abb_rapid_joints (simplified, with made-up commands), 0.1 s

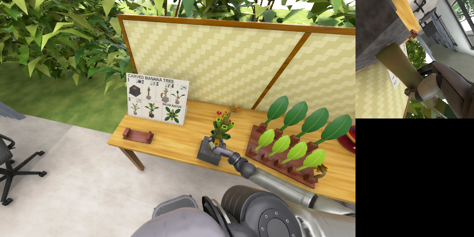R joints 107 120 23 119 -139 38 -84, 360 -306 179, 97 -23 0, 23 97 -2, 27, tips 10 19 104, 16 58 105, 3 59 105, -11 60 102. Torso joints 837. Base. Camera 120 -23 743, 59 -18 -79, -29 -96 0
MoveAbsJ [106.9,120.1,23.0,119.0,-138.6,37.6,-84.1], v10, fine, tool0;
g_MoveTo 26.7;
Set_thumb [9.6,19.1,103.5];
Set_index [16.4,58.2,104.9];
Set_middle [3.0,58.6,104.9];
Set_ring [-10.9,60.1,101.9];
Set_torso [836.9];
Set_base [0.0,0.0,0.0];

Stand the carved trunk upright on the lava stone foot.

MoveAbsJ [107.5,119.8,21.8,118.1,-138.5,37.6,-84.2], v80, fine, tool0;
g_MoveTo 11.9;
Set_thumb [15.9,52.0,90.7];
Set_index [17.0,36.8,97.8];
Set_middle [3.4,47.2,100.9];
Set_ring [-10.5,53.9,100.7];
Set_base [0.0,-0.1,0.0];
